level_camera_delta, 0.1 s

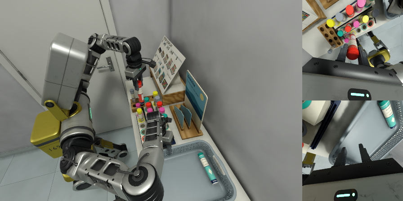R 24 665 308, 22 94 -25, 88 -30 -36, 38. L -97 433 549, 0 100 0, -46 0 -89, 30. Base. Camera 791, -5 70 71, 100 8 0

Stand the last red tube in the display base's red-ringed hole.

R566491480483477510500 L486506436500506500470
